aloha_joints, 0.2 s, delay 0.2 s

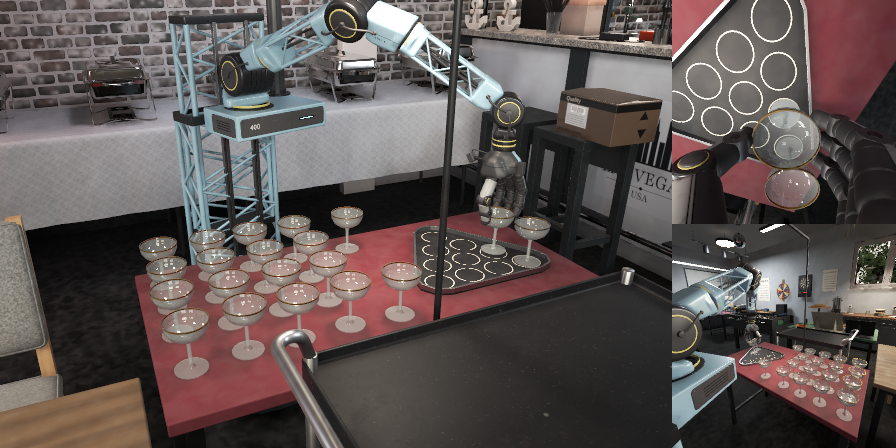R joints -1 63 31 70 -34 56 -55, 857 256 126, 0 0 -100, -4 100 0, 80, tips 0 -49 176, 30 43 179, 0 54 178, -30 46 179. Torso joints 551. Base. Camera 1633 -997 689, -70 61 -39, 66 75 -1
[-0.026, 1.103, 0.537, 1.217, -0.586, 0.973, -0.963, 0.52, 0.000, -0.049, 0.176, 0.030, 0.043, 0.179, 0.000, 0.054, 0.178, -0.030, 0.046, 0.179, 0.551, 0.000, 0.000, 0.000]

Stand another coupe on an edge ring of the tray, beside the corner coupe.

[-0.030, 1.119, 0.531, 1.207, -0.590, 0.963, -0.964, 0.43, 0.000, -0.041, 0.175, 0.030, 0.039, 0.178, 0.000, 0.049, 0.178, -0.030, 0.041, 0.178, 0.552, 0.000, 0.000, 0.000]
